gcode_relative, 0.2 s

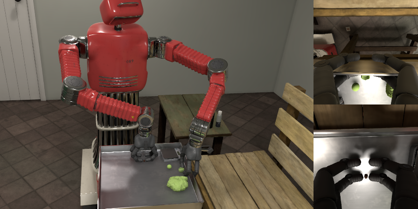R 505 87 0, -4 0 -100, 4 100 0, 14, tips 18 -16 129, 18 14 128, -18 13 128, -18 -13 128. L 616 267 1, 0 -14 -99, 100 -3 1, 22, tips 18 19 130, 18 -19 130, -18 -19 130, -18 20 130. Camera 1619 -112 869, -87 19 -45, 19 98 5

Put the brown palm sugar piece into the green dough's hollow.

T1 G91 G1 X0.0 Y0.0 Z0.0 A0.0 B0.0 C0.0 S9.4
T1 M100 (thumb) 0.0 1.5 0.1
T1 M100 (index) 0.0 -1.3 0.1
T1 M100 (middle) 0.0 -1.3 -0.1
T1 M100 (ring) 0.0 1.3 -0.1
T2 G91 G1 X0.0 Y0.0 Z0.0 A0.0 B0.0 C0.0 S16.7
T2 M100 (thumb) 0.0 -1.7 0.0
T2 M100 (index) 0.0 2.0 0.0
T2 M100 (middle) 0.0 2.0 0.0
T2 M100 (ring) 0.0 -3.0 0.0
